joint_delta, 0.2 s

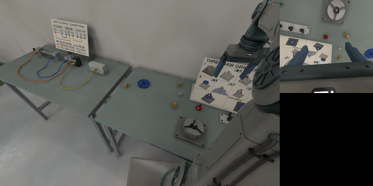R joints 25 4 1 93 0 82 -23, 442 -171 357, 0 0 -100, 2 100 0, 95. Torso joints 513. Base. Camera 3 159 674, 68 7 -73, 11 -99 0

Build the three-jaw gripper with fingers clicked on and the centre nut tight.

R539497466547502455456491 B500500500
